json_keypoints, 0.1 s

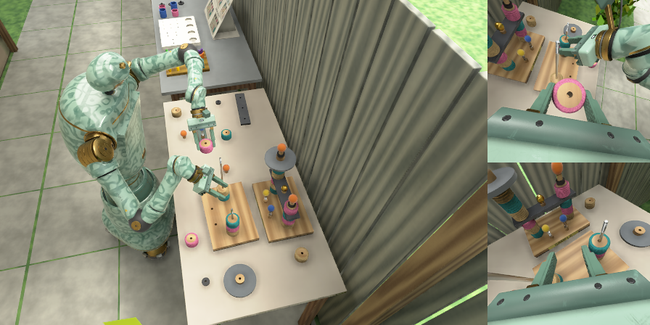R 580 -299 204, 76 -9 -64, -12 -99 0, 48. L 503 -140 295, 19 -61 -77, -95 -31 1, 53. Base. Camera 686 -1022 1309, -2 62 -79, 100 3 0
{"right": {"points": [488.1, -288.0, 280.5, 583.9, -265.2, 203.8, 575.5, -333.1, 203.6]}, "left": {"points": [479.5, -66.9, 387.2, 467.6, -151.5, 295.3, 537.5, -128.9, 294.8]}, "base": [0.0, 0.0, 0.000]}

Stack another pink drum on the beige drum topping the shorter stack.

{"right": {"points": [488.4, -288.0, 280.7, 584.2, -265.2, 204.0, 575.8, -333.1, 203.8]}, "left": {"points": [500.4, -103.6, 421.5, 503.7, -186.7, 329.6, 560.4, -160.6, 329.1]}}
